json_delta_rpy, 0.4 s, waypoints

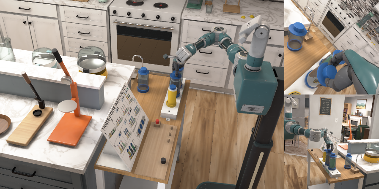R 422 -341 1076, 1 0 -100, 19 -98 0, 34, tips 13 22 124, 24 70 126, 6 71 125, -10 42 56, -22 42 51. Base. Camera 415 1377 2185, 10 -79 -60, -99 -14 2

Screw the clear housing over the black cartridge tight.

{"arm": {"position": {"x": -1.4, "y": -0.1, "z": 0.2}, "rotation": {"roll": -0.3, "pitch": 0.7, "yaw": -3.5}, "grip": 0.20, "thumb": {"thumb_x": 5.0, "thumb_y": 22.0, "thumb_z": -5.0}, "index": {"index_x": -1.7, "index_y": -11.4, "index_z": -2.6}, "middle": {"middle_x": 0.0, "middle_y": -12.0, "middle_z": -3.0}, "ring": {"ring_x": -0.1, "ring_y": 0.3, "ring_z": -0.1}, "little": {"little_x": 0.8, "little_y": -0.8, "little_z": 0.4}}}
